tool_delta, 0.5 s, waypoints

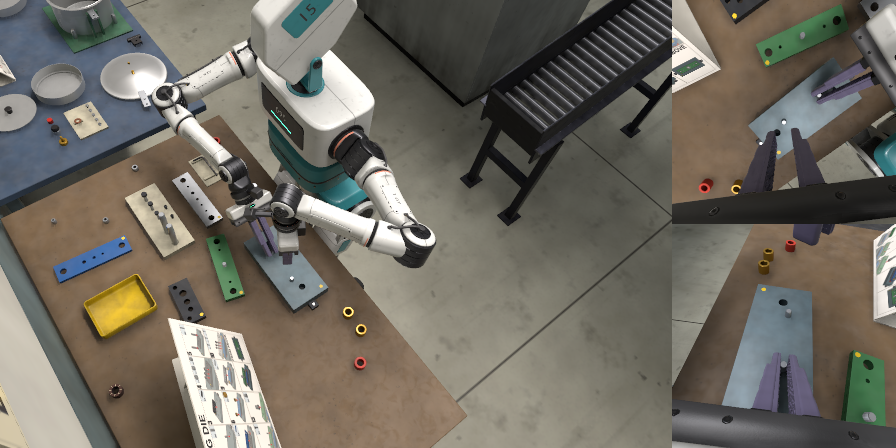R -90 1402 747, 41 73 -55, -80 0 -59, 11. L -39 1270 664, 0 100 0, -12 0 99, 23. Base. Camera 1453, 6 86 51, 100 -7 0

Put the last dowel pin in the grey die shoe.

R499501501499500499512 L500500500 B500500500
